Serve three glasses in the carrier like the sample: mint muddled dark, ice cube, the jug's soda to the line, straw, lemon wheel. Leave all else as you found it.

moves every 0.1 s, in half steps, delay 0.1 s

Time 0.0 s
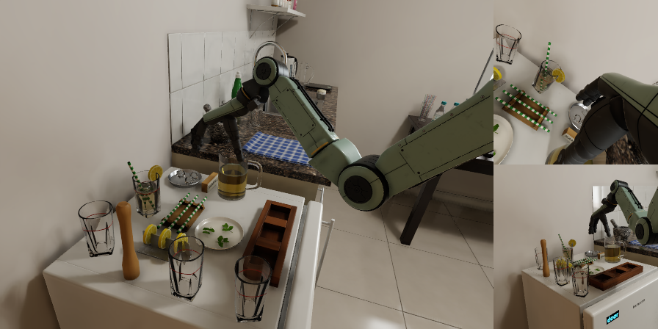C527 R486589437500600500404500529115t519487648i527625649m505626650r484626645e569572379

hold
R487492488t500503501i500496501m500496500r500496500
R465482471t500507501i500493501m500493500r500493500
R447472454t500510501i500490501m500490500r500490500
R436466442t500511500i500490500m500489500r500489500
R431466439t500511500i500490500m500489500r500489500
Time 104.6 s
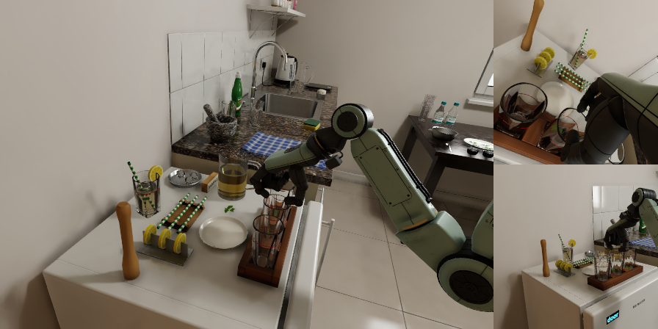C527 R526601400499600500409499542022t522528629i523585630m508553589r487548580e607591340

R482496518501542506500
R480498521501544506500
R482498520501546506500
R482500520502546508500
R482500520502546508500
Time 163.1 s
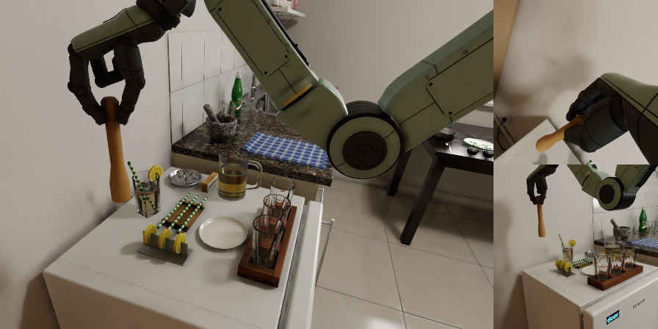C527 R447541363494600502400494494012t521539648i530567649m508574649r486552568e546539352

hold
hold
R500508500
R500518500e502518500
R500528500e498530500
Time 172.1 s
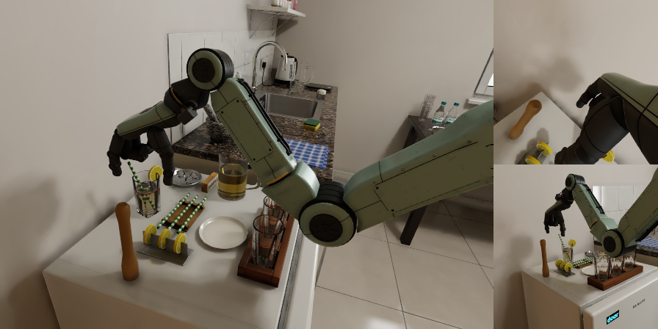C527 R451580386494600501401494512060t519502649i520610650m508552590r487548580e545581361

R513508597500522500500t500511500i500490500
R513510597500522500500t500511500i500489500
R516512599500524498500t500510500i500489500
R515512597500524498500t500510500i500489500
R513514597502522498500t500509500i500489500
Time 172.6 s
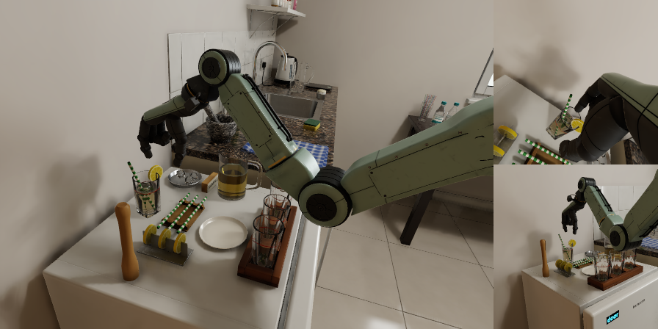C527 R455583413496600501406496533036t519518649i520595650m508552590r487548580e547578372

R513514597502522500500t500509500i500495500
R513516595500522500500t500502500i500495500
R513518597500522498500t500503500i500496500
R513518597500522498500i500496499
R513520595500522500500t501512498i501488498m500500497r500501498
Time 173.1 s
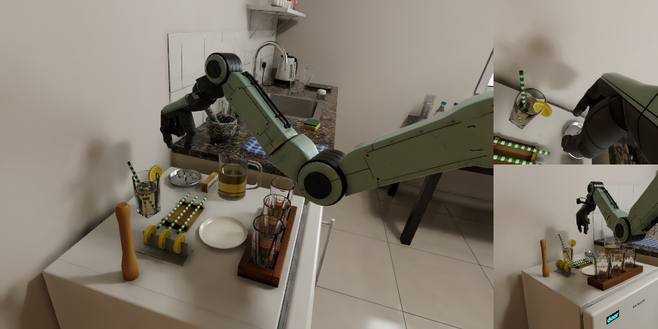C527 R458587440499600500415499552023t519526649i520585650m508552590r487548580e548573382

R513522595502522500500t500502500i499499500m500501500r499500500
R515522595502522500500t500505499i500495499m500500499r500500499
R514522593500520500500t499496501i499505501m500500502r500500501
R511520586500518500500t500497500
R509516568502516500500
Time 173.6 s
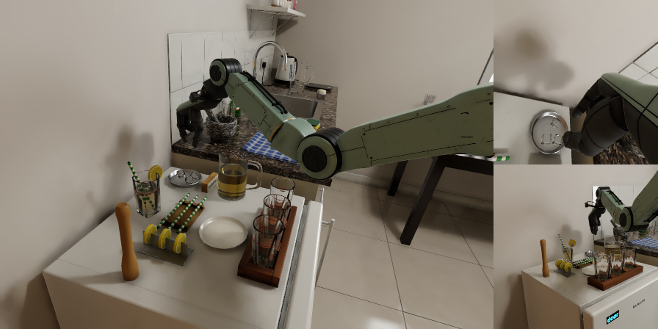C527 R462593467500600499427500568016t519531648i520581650m508552589r487548579e548564393

R505510542502510500500t500498500
R501504516
hold
hold
hold
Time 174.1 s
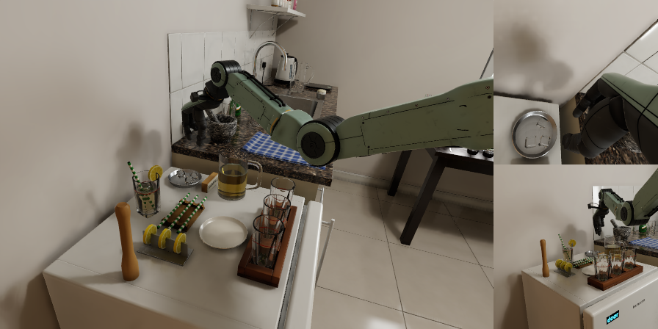C527 R463595475500600499431500573020t519528649i520583650m508552590r487549579e547558398

hold
R498500498
R498500498500502500500
hold
R500500500500500500500
R500500500
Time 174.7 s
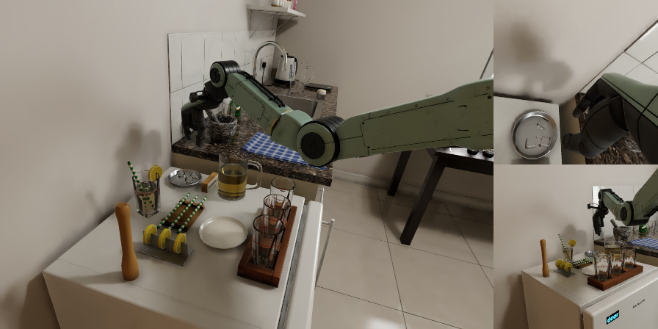C527 R463595475500600500432500573020t519528649i520583650m508552590r487549579e547558398

hold
R500508500e500508500
R500524498e500524500
R500540498e500538500
R500550500e502544500
R500550500e502544500
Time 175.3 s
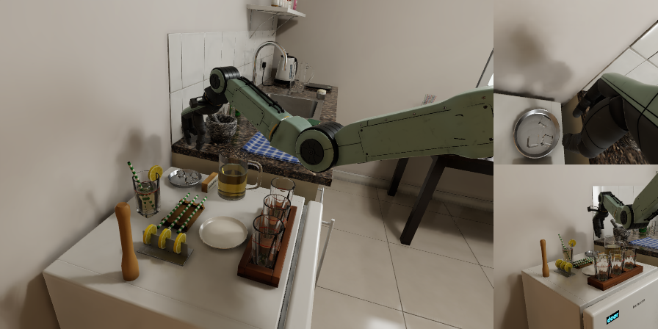C527 R463601474500600500432500573020t519528649i520583650m508552590r487549579e547563398

R500544500e500542500
R500538500e500540500
R500534500e500538500
R500536500e500538500
R500534500e500538500
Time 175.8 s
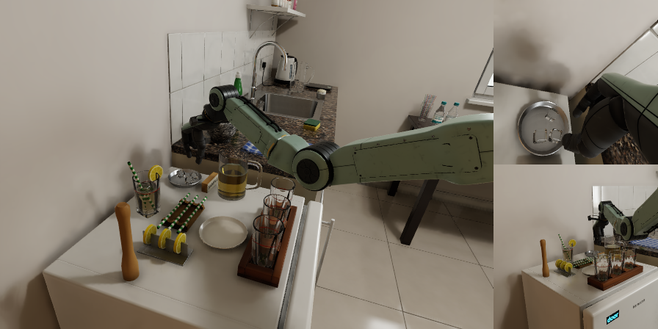C527 R463613475500600500432500573020t519528649i520583650m508552590r487549579e547575398

R500522500e498532502
hold
hold
hold
hold
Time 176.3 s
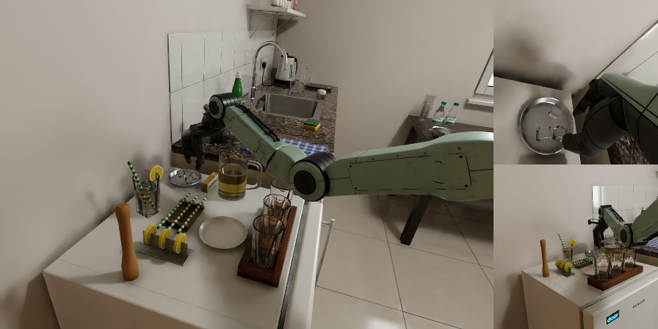C527 R463617475500600500432500573020t519528649i520583650m508552590r487549579e547581398

hold
R494498511500518508500
R491492523499534515500
R489490525500540516500
R489488523500544518500
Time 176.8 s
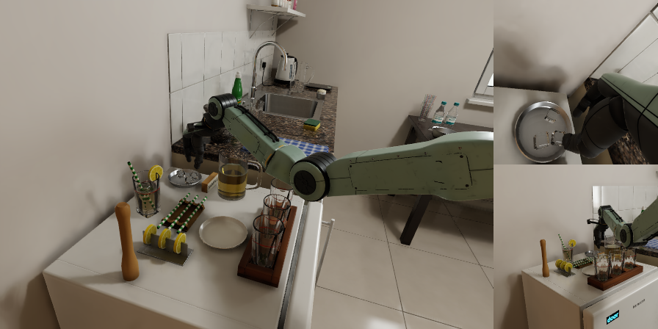C527 R462617477494600499442497581020t519528649i520583650m508552590r487549579e547581398

R488492519500544518500
R489494517500544518500
R490496510500544518500
R489498505500544516500
R489502498500544516500
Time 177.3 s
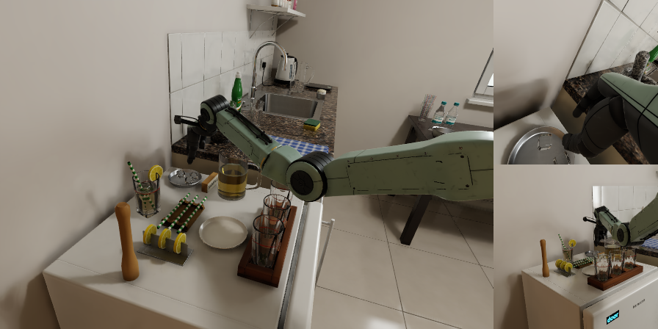C527 R458615482477597504481491598020t519528649i520583650m508552590r487549579e544580395

R490504492500544518500
R491506486500544518500
R492508481500544516500
R492512475500544516500
R492514471500544518500
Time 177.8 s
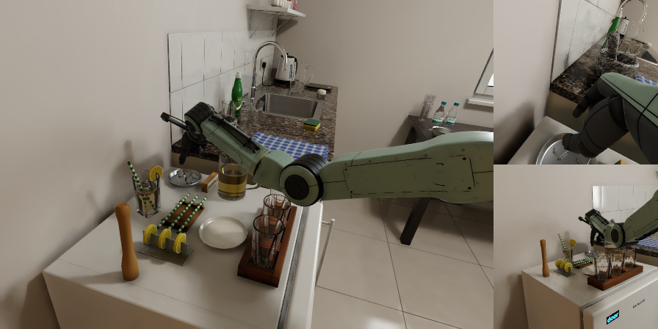C527 R455616480465593516525493597020t519528649i520583650m508552590r487549579e539579390

R492522471500542516500
R492526473499536515500
R496530480500526510500
R497532488499514504500
R499534494498506502500
